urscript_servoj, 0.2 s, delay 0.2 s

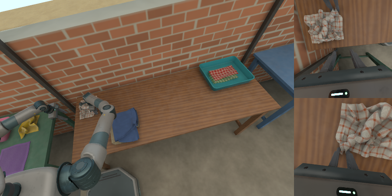R joints 66 14 -83 55 -104 72 -50, 728 -85 14, 0 13 -99, 100 -1 0, 25. L joints 78 33 -92 88 -103 70 -33, 692 152 137, 14 -14 -98, -99 -2 -14, 57. Torso joints 793. Base. Camera -70 -568 1198, 56 -4 -83, -23 -97 -11
servoj([1.1496, 0.2471, -1.4511, 0.9543, -1.8116, 1.2552, -0.8715]) # right
rq_move(205) # right
servoj([1.3610, 0.5747, -1.6002, 1.5420, -1.7929, 1.2288, -0.5704]) # left
rq_move(142) # left
set_torso([0.793])
set_base([0.000, 0.000, 0.0000])

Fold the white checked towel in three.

servoj([1.1482, 0.2467, -1.4517, 0.9530, -1.8116, 1.2546, -0.8722]) # right
rq_move(217) # right
set_base([0.000, 0.000, 0.0001])
